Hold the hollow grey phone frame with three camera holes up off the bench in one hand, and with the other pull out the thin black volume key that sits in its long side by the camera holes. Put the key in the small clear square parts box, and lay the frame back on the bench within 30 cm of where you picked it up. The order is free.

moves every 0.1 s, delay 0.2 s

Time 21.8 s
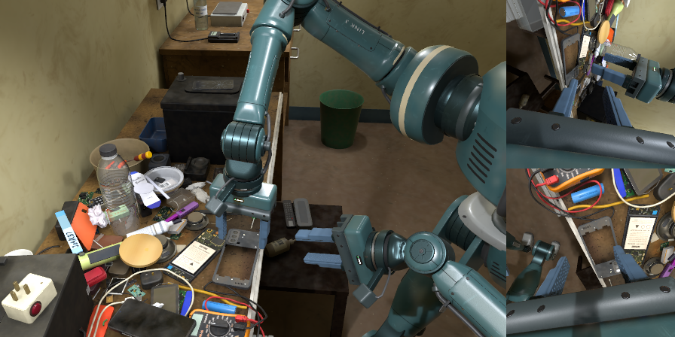C534 R492646407496600500404496528074e515549465 L520639397420537547468407519040e606625309

R494531517499492501500
R495534510499495501500
R496534504
R498527501
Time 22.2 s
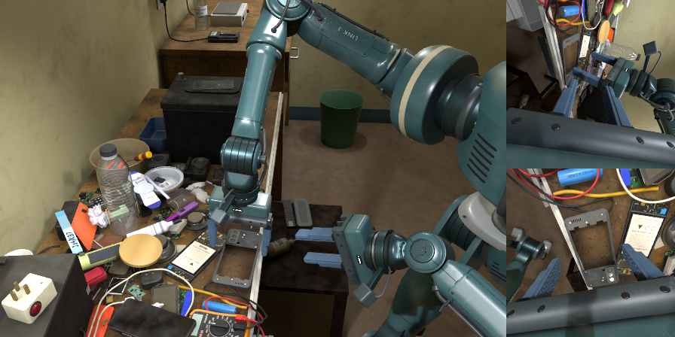C534 R490660414494600497402495517094e513555469 L520639397420537547468407519040e606625309

R499518500
R500509500500499500500
hold
hold
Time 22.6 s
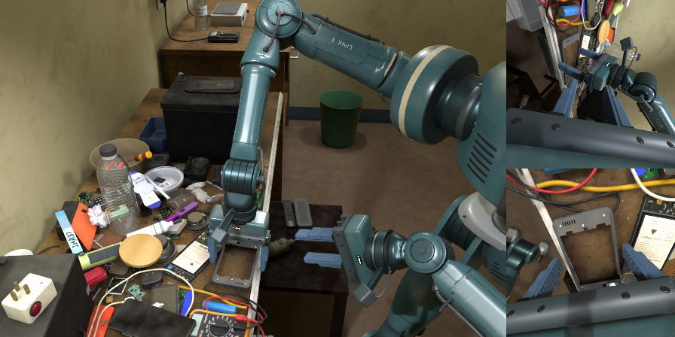C534 R489670415494600497402495517094e509561465 L520639397420537547468407519040e606625309

R500499500500500500472
hold
R500500500
hold
hold
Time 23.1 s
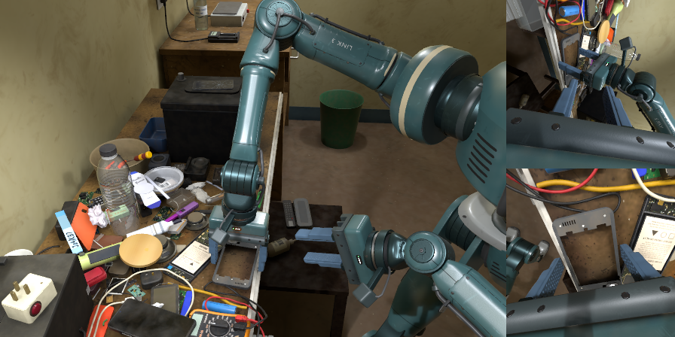C534 R489670415494600497401495516084e509561465 L520639397420537547468407519040e606625309

hold
R500498501
R501489506
R501477510
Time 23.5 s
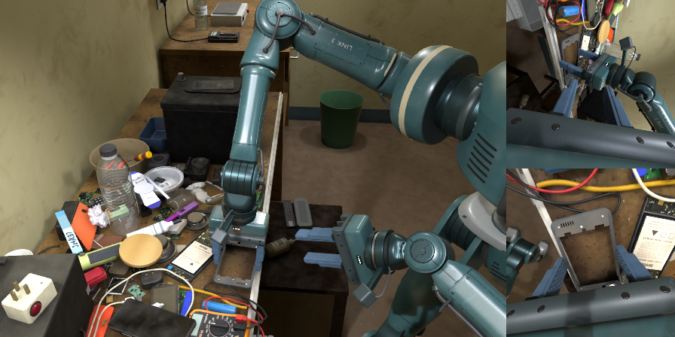C534 R489670415494600497401495516077e509561465 L520639397420537547468407519040e606625309

R501462507500501500500
R501454501
R504458490501505499500
R506468478501509498500
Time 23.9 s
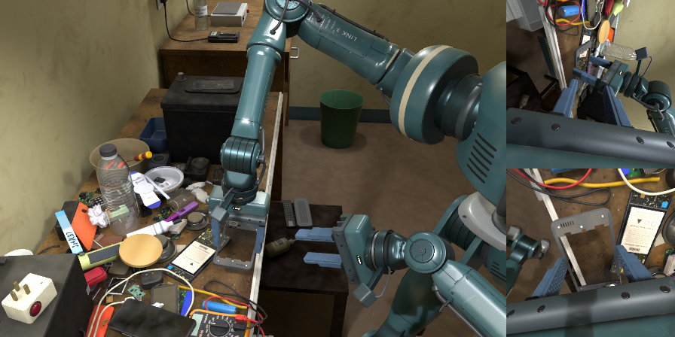C534 R489658418494600496402495517077e513557472 L520639397420537547468407519040e606625309

R507478466501513497500
R509486459501517497500e492496468
R511489456501518497500e490504469
R510491459500517497500e490508473
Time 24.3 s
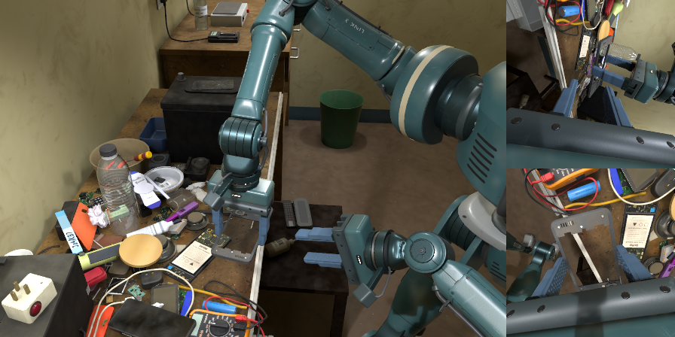C534 R492645407497600499405497532077e516549468 L520639397420537547468407519040e606625309

R506494474500511498500e494506485
Re497503496
R500500500499500500500
hold
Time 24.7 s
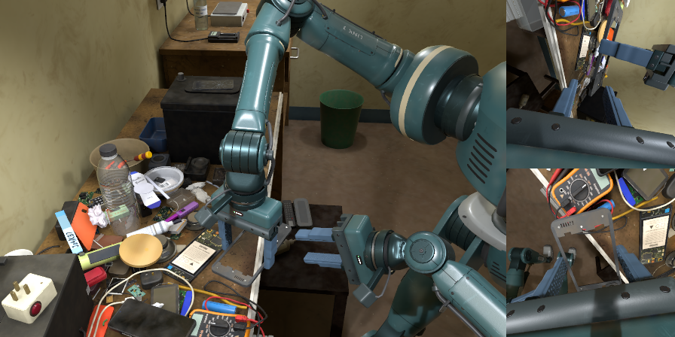C534 R496641393500600500414500551077e512552457 L520639397420537547468407519040e606625309

L499501500501500501490
L496501503503500505500e510526511
L492502507506501510500e523556529
L490504507508501512500e532566544
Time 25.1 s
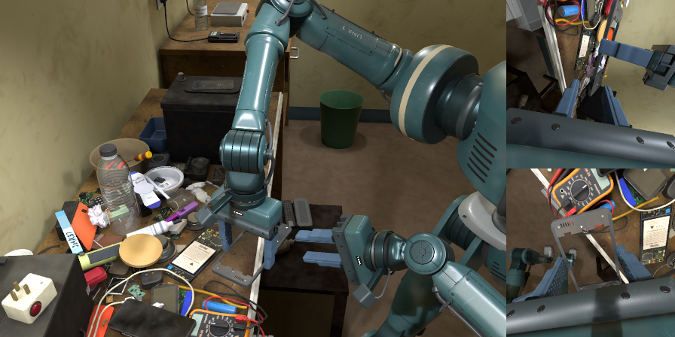C534 R496642393500600500414500551077e512552457 L519639397420537547468407518036e606626309

L489505505508500513500e531554546
L488504506508499514500e522535539
L487504507508499514500e512521531
L485503509506500510500e501511525
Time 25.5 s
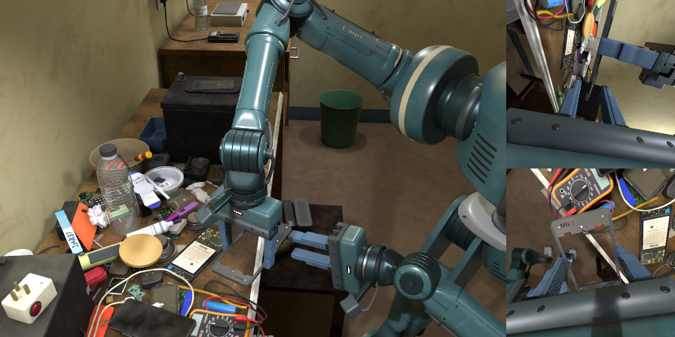C534 R496641393500600500414500550077e512552457 L515641400415514551487401507030e618649325

L480501512504500505470e490504523
L480500513502500502500e485500520
L483500511e487498516
L489500506
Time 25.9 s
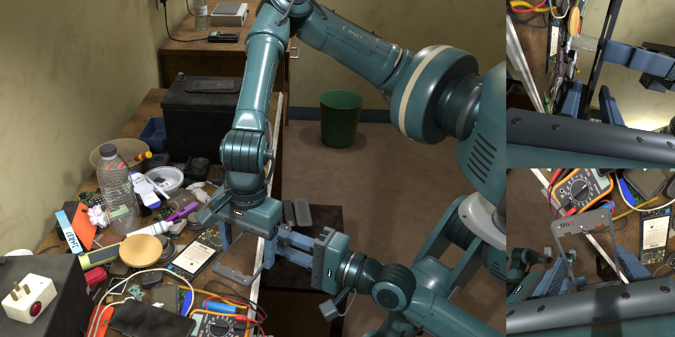C534 R496642393500600500414500550077e512552457 L507642405414499551500400498023e618655337

L495500502
hold
L499501501500500499500
hold
